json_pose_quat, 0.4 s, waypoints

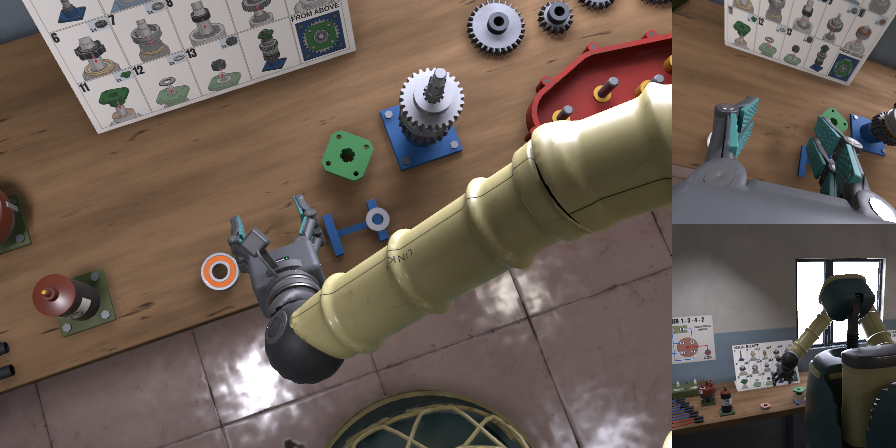R 579 107 892, 71 0 -71, 0 -100 1, 74. Base. Camera 377 84 1822, 19 -6 -98, -32 -95 0
{"arm": {"position": [0.579, 0.107, 0.892], "rotation": [0.004, 0.923, 0.003, 0.384], "gripper": 0.074}, "base": [0.000, 0.000, 0.000]}

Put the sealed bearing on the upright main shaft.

{"arm": {"position": [0.564, 0.209, 0.848], "rotation": [0.001, 0.923, 0.005, 0.384]}}
